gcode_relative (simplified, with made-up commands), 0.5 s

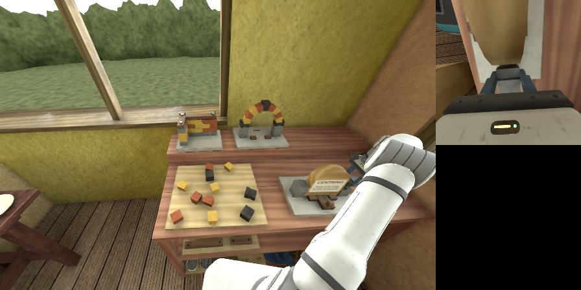R 571 -425 134, -3 18 -98, 99 16 0, 48. Base. Head 8 39. Camera 9 161 753, 77 10 -63, 13 -99 0

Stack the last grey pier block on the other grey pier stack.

G91 G1 X-1.6 Y7.8 Z-18.0 A-0.7 B-0.1 C-0.5 S39.9
